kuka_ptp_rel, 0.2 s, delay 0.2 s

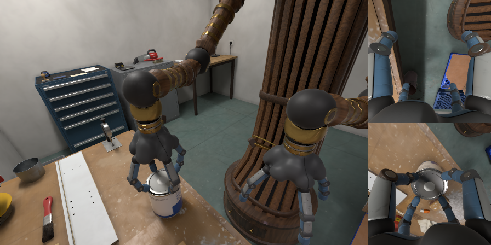R joints 2 41 -39 66 25 -99 -57, 761 -15 139, 0 0 -100, 0 100 0, 84, tips 0 -51 178, 54 0 178, 0 52 178, -53 -1 178. L joints 92 10 -101 111 11 -110 62, 516 239 84, -1 0 -100, -65 -76 1, 195, tips 0 110 179, 110 0 179, 0 -110 179, -110 0 179. Torso joints 516. Camera 900 334 537, -49 -71 -50, -79 61 -9

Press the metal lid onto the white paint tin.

R: PTP_REL {A1 -0.02, A2 0.01, A3 0.01, A4 -0.06, A5 0.01, A6 0.04, A7 -0.02}
R: GRIP(68.8)
